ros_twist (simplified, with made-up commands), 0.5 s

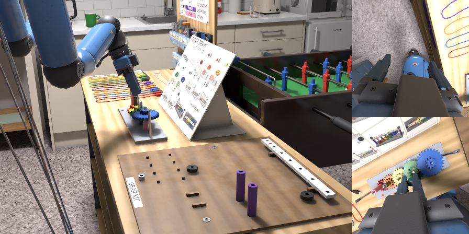R 440 8 134, 28 -20 -94, -58 -82 1, 15. L 349 538 154, 0 0 -100, 60 -80 0, 94. Base. Camera -214 -1207 524, 52 78 -34, 83 -56 -3

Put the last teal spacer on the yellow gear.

right_twist: {linear: {x: 0.043, y: 0.058, z: -0.002}, angular: {x: 0.01, y: -0.01, z: 0.14}}
right_gripper: {position: 0.000}
left_twist: {linear: {x: 0.000, y: 0.000, z: 0.000}, angular: {x: 0.00, y: 0.00, z: 0.00}}
left_gripper: {position: 0.094}
cmd_vel: {linear: {x: 0.000, y: 0.000}, angular: {z: 0.000}}
